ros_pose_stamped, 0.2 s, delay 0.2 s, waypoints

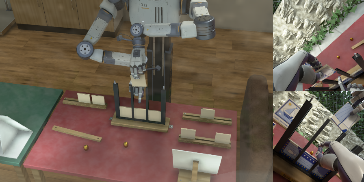R 449 -20 130, 50 3 -87, 87 5 50, 0, tips 33 78 95, 29 110 121, 5 41 64, -10 37 59, -22 37 54. L 500 -11 332, 4 13 -99, -100 1 -4, 3, tips 15 -38 125, 24 -55 126, 6 -56 126, -10 -43 56, -22 -42 51. Base. Camera 1880 337 1419, -74 -19 -64, -22 97 -4
right_pose: {position: {x: 0.4492, y: -0.0197, z: 0.1298}, orientation: {x: 0.664, y: 0.702, z: 0.187, w: 0.178}}
right_gripper: {position: 0.0000}
right_thumb: {thumb_x: 0.0328, thumb_y: 0.0782, thumb_z: 0.0946}
right_index: {index_x: 0.0288, index_y: 0.1098, index_z: 0.1210}
right_middle: {middle_x: 0.0050, middle_y: 0.0405, middle_z: 0.0636}
right_ring: {ring_x: -0.0097, ring_y: 0.0372, ring_z: 0.0589}
right_little: {little_x: -0.0219, little_y: 0.0373, little_z: 0.0542}
left_pose: {position: {x: 0.5005, y: -0.0110, z: 0.3325}, orientation: {x: -0.704, y: 0.707, z: 0.031, w: 0.062}}
left_gripper: {position: 0.0028}
left_thumb: {thumb_x: 0.0146, thumb_y: -0.0377, thumb_z: 0.1248}
left_index: {index_x: 0.0237, index_y: -0.0553, index_z: 0.1257}
left_middle: {middle_x: 0.0060, middle_y: -0.0556, middle_z: 0.1258}
left_ring: {ring_x: -0.0100, ring_y: -0.0430, ring_z: 0.0560}
left_little: {little_x: -0.0218, little_y: -0.0417, little_z: 0.0510}
base: {forward: 0.0000, left: 0.0000, turn_left: 0.000}

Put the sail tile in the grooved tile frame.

right_pose: {position: {x: 0.4488, y: -0.0199, z: 0.1295}, orientation: {x: 0.667, y: 0.699, z: 0.186, w: 0.179}}
right_thumb: {thumb_x: 0.0335, thumb_y: 0.0777, thumb_z: 0.0952}
right_index: {index_x: 0.0294, index_y: 0.1102, index_z: 0.1207}
right_middle: {middle_x: 0.0051, middle_y: 0.0406, middle_z: 0.0635}
right_ring: {ring_x: -0.0098, ring_y: 0.0373, ring_z: 0.0588}
right_little: {little_x: -0.0217, little_y: 0.0373, little_z: 0.0541}
left_pose: {position: {x: 0.5004, y: -0.0137, z: 0.3256}, orientation: {x: -0.704, y: 0.707, z: 0.031, w: 0.061}}
left_gripper: {position: 0.0000}
left_thumb: {thumb_x: 0.0157, thumb_y: -0.0475, thumb_z: 0.1219}
left_index: {index_x: 0.0226, index_y: -0.0507, index_z: 0.1244}
left_middle: {middle_x: 0.0057, middle_y: -0.0507, middle_z: 0.1236}
left_ring: {ring_x: -0.0101, ring_y: -0.0433, ring_z: 0.0558}
left_little: {little_x: -0.0213, little_y: -0.0413, little_z: 0.0510}
base: {forward: 0.0000, left: -0.0008, turn_left: 0.000}
